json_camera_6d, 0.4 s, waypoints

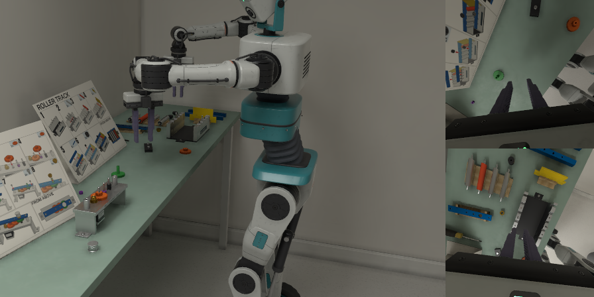R -196 -239 2249, -4 94 33, 100 6 -5, 20. L -281 -37 1821, -4 94 33, 91 -10 41, 40. Base. Camera 719, 4 -94 -33
{"right": {"position": [-0.196, -0.239, 2.249], "rotation": [0.064, -0.330, 0.942, 0.997, 0.064, -0.046], "gripper": 0.020}, "left": {"position": [-0.281, -0.037, 1.821], "rotation": [-0.420, -0.318, 0.850, 0.906, -0.101, 0.410], "gripper": 0.040}, "base": [0.000, 0.000, 0.000]}

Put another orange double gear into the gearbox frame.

{"right": {"position": [-0.196, -0.238, 2.249], "rotation": [0.064, -0.328, 0.943, 0.997, 0.063, -0.046], "gripper": 0.020}, "left": {"position": [-0.215, -0.051, 1.948], "rotation": [-0.472, -0.317, 0.823, 0.881, -0.125, 0.457], "gripper": 0.040}, "base": [0.000, 0.000, 0.000]}
